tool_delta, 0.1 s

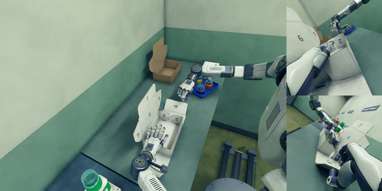R 199 714 765, -29 87 -40, -52 -49 -70, 15, tips 18 26 107, 17 68 108, 6 43 74, -10 41 66, -22 39 59. L 21 772 486, 32 84 43, -24 51 -82, 28, tips 54 -105 74, 26 -142 99, 4 -154 102, -18 -145 97, -41 -125 80. Base. Camera 1564, -6 64 76, 100 9 0

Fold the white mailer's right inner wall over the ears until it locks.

R501504516501503494501t499500500i500500500m500500500r500500499l500500499 L503509513501502499502t503501500i500498497m500500500r500500500l501501501 B500500500
